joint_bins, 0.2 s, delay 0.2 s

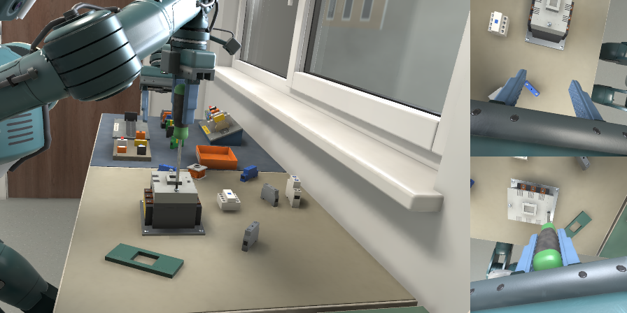R joints 118 27 -85 91 116 -106 -139, 420 -92 238, 0 0 -100, 47 -88 0, 29. L joints 105 58 -81 116 119 -81 -23, 386 144 175, 3 -46 -89, -100 -8 1, 68. Torso joints 244. Base. Camera 377 -850 402, 19 94 -29, 98 -16 12

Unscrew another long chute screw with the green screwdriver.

138 127 115 128 136 136 212 0 128 128 128 128 128 128 128 158 128 128 128 128
